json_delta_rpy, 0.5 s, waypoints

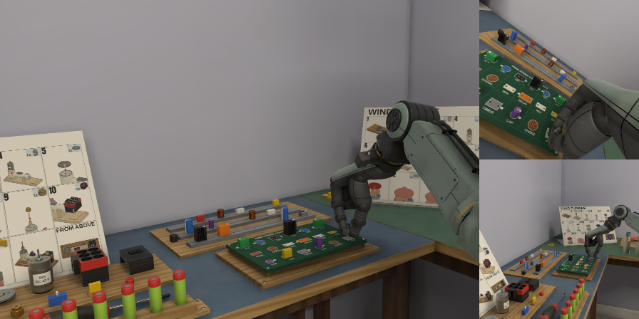R 427 -313 805, 7 -3 -100, 86 -51 7, 4, tips 20 39 148, 22 69 150, 9 54 76, -13 51 67. Base. Camera 130 513 1104, 56 -81 -18, -83 -56 -4

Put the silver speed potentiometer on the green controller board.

{"arm": {"position": {"x": 2.5, "y": -1.2, "z": -0.9}, "rotation": {"roll": 0.3, "pitch": 2.2, "yaw": -0.5}, "grip": 0.00, "thumb": {"thumb_x": 1.7, "thumb_y": 12.0, "thumb_z": -3.1}, "index": {"index_x": 1.6, "index_y": -10.8, "index_z": -3.3}, "middle": {"middle_x": 0.0, "middle_y": 0.1, "middle_z": 0.2}, "ring": {"ring_x": 0.0, "ring_y": 0.0, "ring_z": -0.1}}}
